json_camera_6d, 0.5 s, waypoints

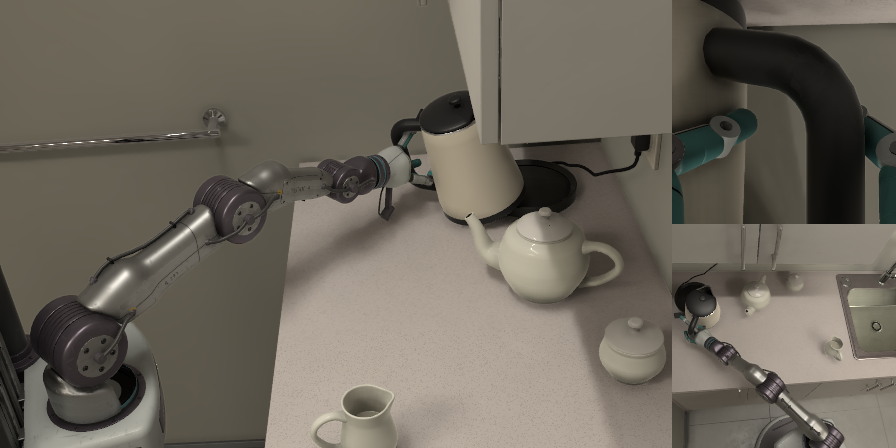R 167 -121 1687, 72 -21 66, -58 -70 41, 74, tips 0 -24 122, 22 13 124, -71 41 115. Camera 913, -9 -84 -54
{"arm": {"position": [0.167, -0.121, 1.687], "rotation": [-0.379, 0.678, 0.629, -0.581, -0.704, 0.409], "gripper": 0.074, "thumb": [0.000, -0.024, 0.122], "index": [0.022, 0.013, 0.124], "middle": [-0.071, 0.041, 0.115]}}

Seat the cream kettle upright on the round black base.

{"arm": {"position": [0.169, -0.120, 1.685], "rotation": [-0.376, 0.678, 0.632, -0.575, -0.706, 0.415], "gripper": 0.071, "thumb": [0.000, -0.003, 0.123], "index": [0.043, 0.025, 0.123], "middle": [-0.062, 0.036, 0.122]}}
